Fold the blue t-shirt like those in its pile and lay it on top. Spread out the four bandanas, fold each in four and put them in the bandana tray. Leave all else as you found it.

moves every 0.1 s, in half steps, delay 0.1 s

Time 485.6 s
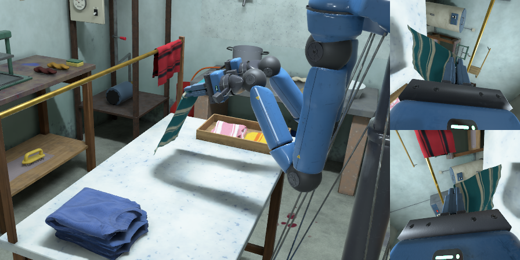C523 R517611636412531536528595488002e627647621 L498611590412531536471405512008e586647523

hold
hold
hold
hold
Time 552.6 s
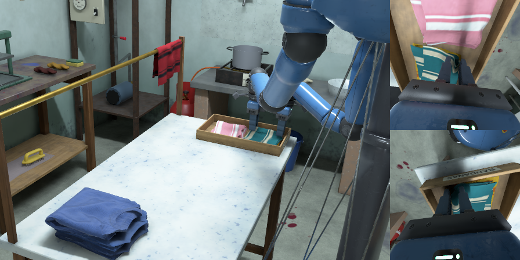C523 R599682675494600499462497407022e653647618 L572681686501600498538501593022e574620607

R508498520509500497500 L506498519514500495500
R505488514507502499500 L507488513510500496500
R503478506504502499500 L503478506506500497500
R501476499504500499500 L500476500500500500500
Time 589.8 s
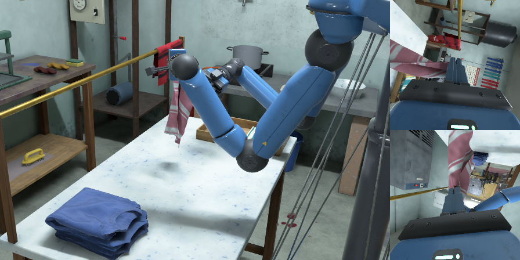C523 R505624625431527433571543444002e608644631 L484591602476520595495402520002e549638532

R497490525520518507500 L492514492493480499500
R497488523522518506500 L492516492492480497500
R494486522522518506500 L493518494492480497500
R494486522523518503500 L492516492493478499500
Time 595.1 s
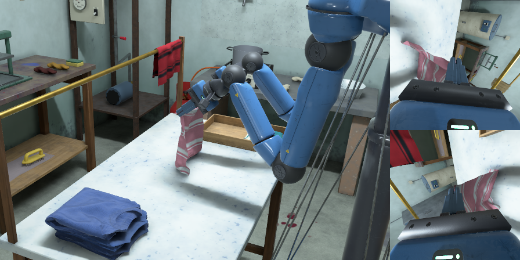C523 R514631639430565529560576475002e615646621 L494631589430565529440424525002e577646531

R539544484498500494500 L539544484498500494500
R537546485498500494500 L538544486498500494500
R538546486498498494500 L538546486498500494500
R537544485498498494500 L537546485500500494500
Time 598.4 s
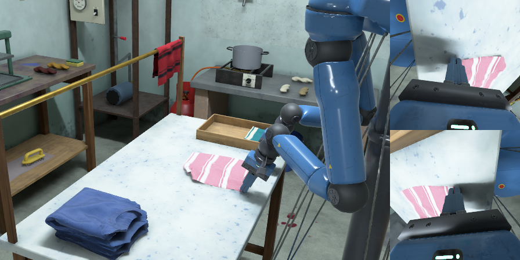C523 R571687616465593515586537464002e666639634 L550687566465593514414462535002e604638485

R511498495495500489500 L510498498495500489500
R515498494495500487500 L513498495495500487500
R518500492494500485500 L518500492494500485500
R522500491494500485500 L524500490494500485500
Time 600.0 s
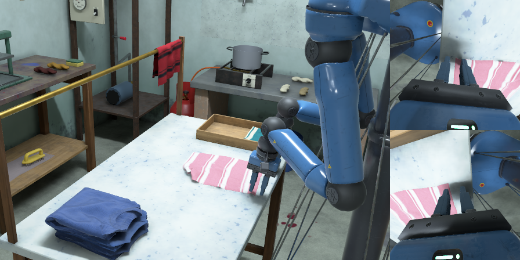C523 R580684612486599506591515462026e663640631 L561685562489599505408488538026e604640490

R496476502498498494517 L490470506500500500517
R480476509498498496500 L476472510499498498500
R461476516498498496521 L461476516499498498508
R447480522500498496500 L452482520498498496500
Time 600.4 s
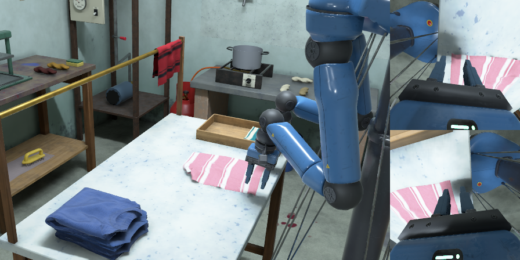C523 R577679613489599504592511463026e657643626 L557679564489599505408489537047e603643497

R437486525500496496517 L447486522498496496500
R437492525498496496500 L447492522498496496500
R443496524499496498500 L450498521498496496503
R448502522498496496500 L454502519498496496500
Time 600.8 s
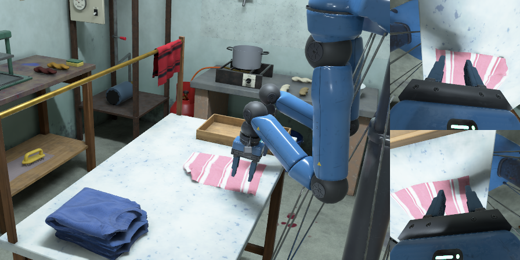C523 R565676618492600503593508465048e644646622 L547676568492600504407491535047e598646508

R449508519498498496500 L456506519498496496500
R449514519500498496500 L458514518498496494500
R449518519500496494503 L458518518498496494500
R455520517498496494500 L459520517498496494500
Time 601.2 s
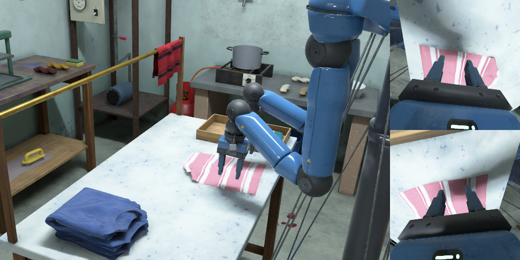C523 R553678622496600502594505467048e631647621 L536678572496600502405496532050e591647518

R463520515498498496500 L467520514498498496500
R472516512498498496500 L477516512499498498500
R481510506499498498500 L486512508499498498500
R490504502 L493506503
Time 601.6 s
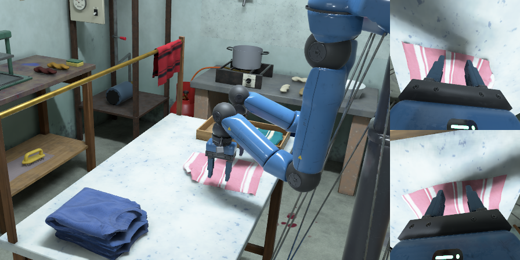C523 R545683626500600500595500469051e621647621 L529683576500600500405500530050e585647523

hold
R500500500
hold
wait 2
R498502501 L498502501
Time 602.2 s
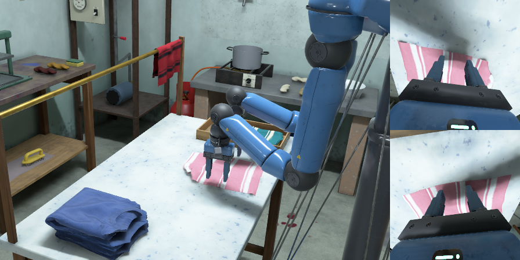C523 R543683626500600500595500470051e620647621 L528683576500600500405500530050e584647524

R496504502500502500500 L496504500
R494506502 L495506498
R491508504500504500500 L495508498
R492512506 L495510498
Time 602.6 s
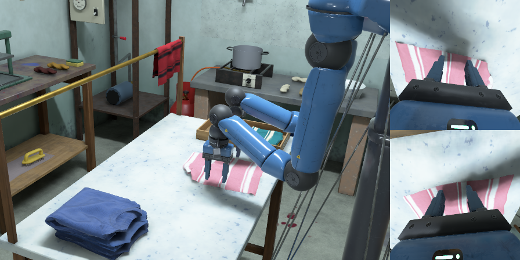C523 R542685627500600500595500469051e620647621 L527685576500600500405500530050e584647524

R493514505500502500500 L496512500
R496514502500502500500 L496514500
R498512501 L497516499
R500512500 L500514500
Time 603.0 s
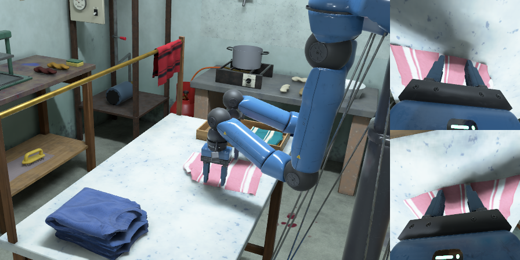C523 R541688627500600500594500467051e619647621 L526688576500600500405500530050e584647524

R500512500 L500512500
R500510500 L502510499
R500506500500500500497 L502506499
L500508500
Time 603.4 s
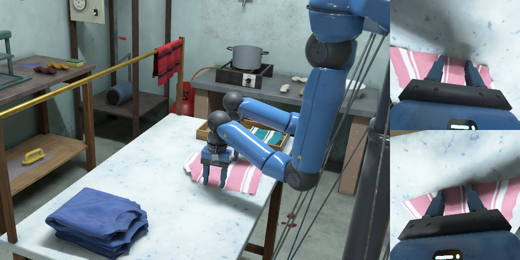C523 R541689627500600500594500467051e619647621 L526690576500600500405500530050e584647524

hold
R500506500500500500496
R500506500500500500509
hold
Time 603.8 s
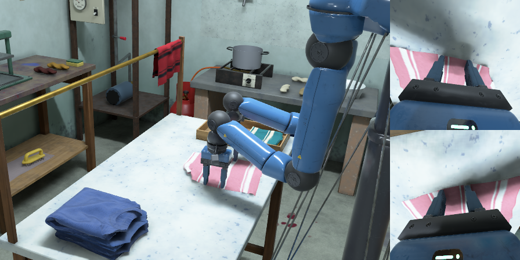C523 R541689627500600500594500467048e619647621 L526690576500600500405500530050e584647524

hold
R500506500500500500497 L500508500500500500496
hold
hold
hold
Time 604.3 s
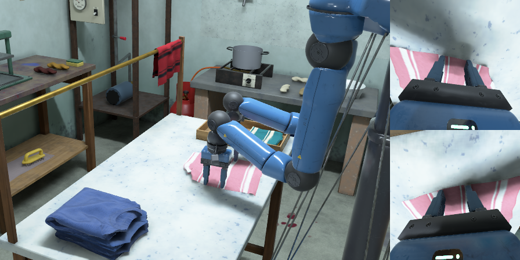C523 R541689627500600500594500467050e619647621 L526690576500600500405500530046e584647524

R500506500499500498506
hold
R500506500500500500497 L500508500500500500495
hold
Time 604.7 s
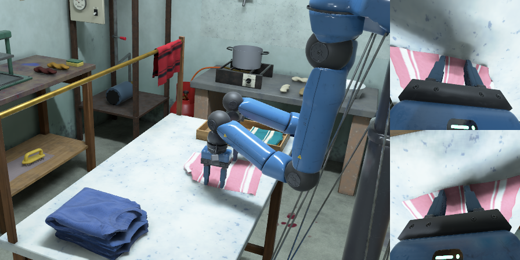C523 R541689627500600500594500467045e619647621 L526690576500600500405500530041e584647524

R500506500500500500496
hold
R498506501499500498495 L500508500500500500495
hold
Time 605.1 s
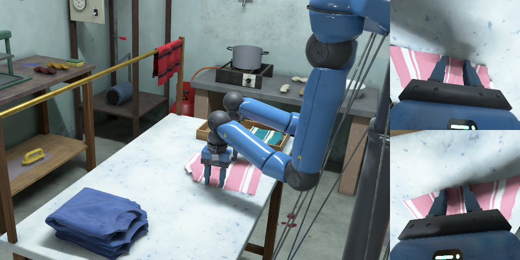C523 R541689627500600500594500467037e619647621 L526690576500600500405500530036e584647524

R500506500500500500500
hold
hold
R500506500500500500495 L500508500500500500495
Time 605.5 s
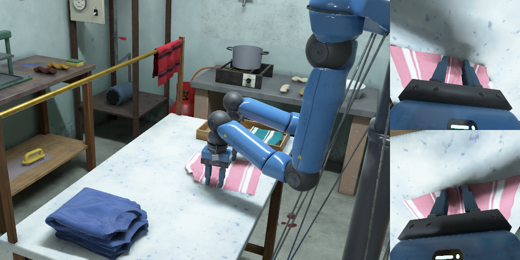C523 R541689627500600500594500467036e619647621 L526690576500600500405500530036e584647524

hold
hold
R498506501499500498496 L499508498500500500495
hold
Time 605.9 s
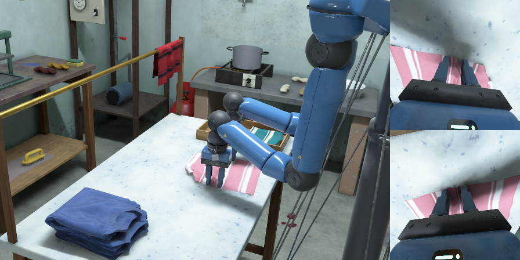C523 R541689627500600500594500467031e619647621 L526690576500600500405500530032e584647524

hold
R500506500500500500495 L500508500499500498495
hold
hold
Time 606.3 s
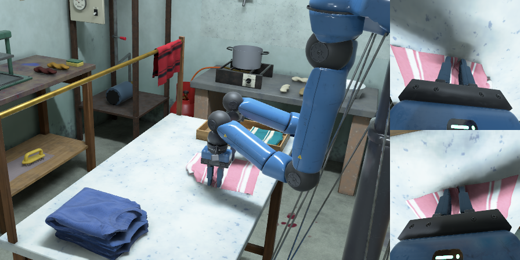C523 R541689627500600500594500467022e619647621 L526690576500600500405500530022e584647524

R500506500500500500495 L500508500500500500496
hold
hold
R500506500499500498495 L499508498500500500495
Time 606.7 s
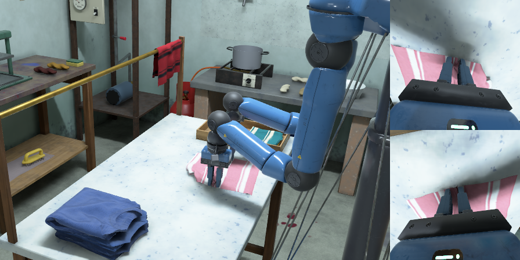C523 R541689627500600500594500467018e619647621 L526690576500600500405500530018e584647524

hold
hold
R501506502500500500496 L500508500497500499495
hold
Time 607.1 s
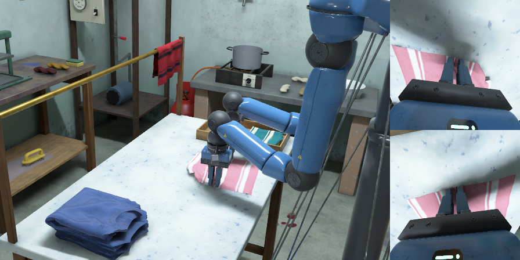C523 R541689627500600500594500467009e619647621 L526690576500600501405500530010e584647524

hold
R500506500500500500497 L501508497500500500497
L501508497500500500497
hold
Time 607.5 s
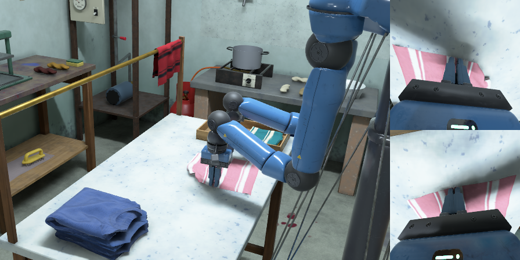C523 R541689627500600500594500467003e619647621 L526690576499600500405499530008e584647524

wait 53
R498498501500498500500 L499498498
R498486501 L498488496500498500500
R494470500502494504495 L496472495502498504500
R494460500502492506500 L495460493502496506495
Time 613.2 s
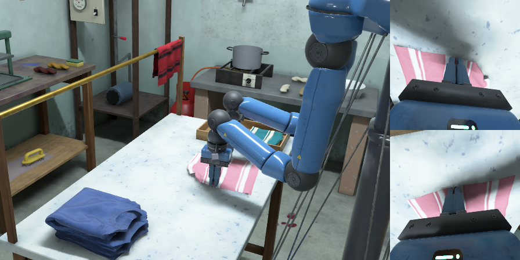C523 R541688627500600500595500468003e619647621 L526688576499600500404499529004e584647524

R489452500503492507500 L493452494501494508500
R485448500502490510500 L491448493502494510500
R476448499504488514500 L487448495505492513500
R470450500504490516500 L484450494507490517500
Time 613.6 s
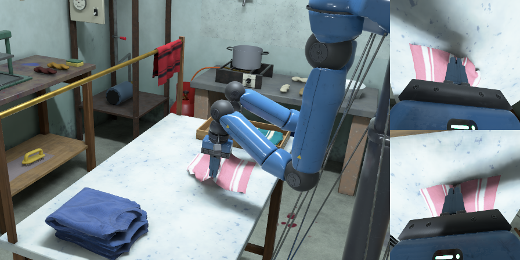C523 R538678627493600502596507474002e617647621 L524678574493600502404493526002e584647524

R462450498505490517500 L484450494506488519500
R458452498503488518500 L482452494504488520500
R457460496503488518500 L481460495503488518500
R455466497503488516500 L481466495503486516500
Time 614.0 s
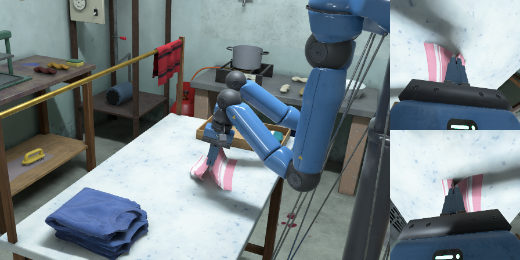C523 R529665627479598504596522484002e611646621 L520666573477597505404477515002e585647523

R454472498499486513500 L481472495502486514500
R454478498498486512500 L479476496498486512500
R453480496500486511500 L479478496498486510500
R450478495500486511500 L479480496498486510500
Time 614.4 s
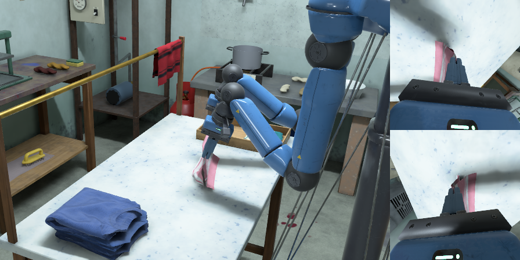C523 R520660627470595502595530493002e607645622 L516660572468595503405468506002e584647524

R449480493498486510500 L476482495500484511500
R448482494498484510500 L476482495500484511500
R443482494499484509500 L474484496499484509500
R440484492499484509500 L472486496499482507500
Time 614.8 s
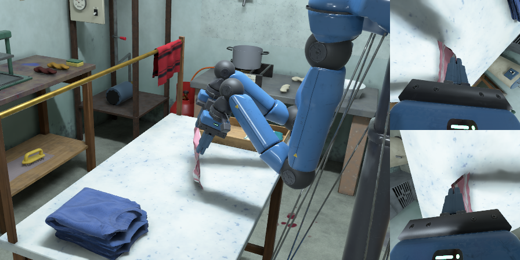C523 R507655625462593496592538505002e596641623 L510655571460592498408460494002e581647527

R440488492499482509500 L472488495499482507500
R440490492501482508500 L472490496499482509500
R444492491501484508500 L475492497500484506500
R451494492500486506500 L479494496500486504500
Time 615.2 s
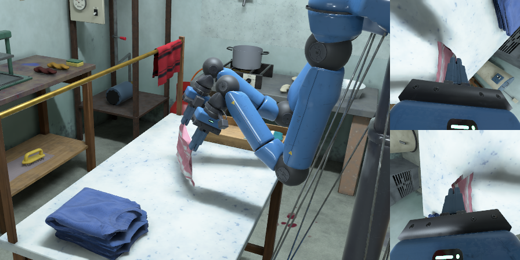C523 R495653624458591492589542516002e589638623 L504653570456590492412456483002e578647530

R464496496500488504500 L483496496500490504500
R475498497500492504500 L488498498502492504500
R488500498 L496500500501496502500
L500500500
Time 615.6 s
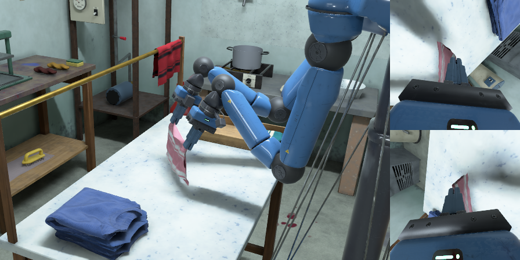C523 R486652622456589488586546524002e584635624 L500652569455588489415453476002e576646532

hold
hold
L500500500
hold
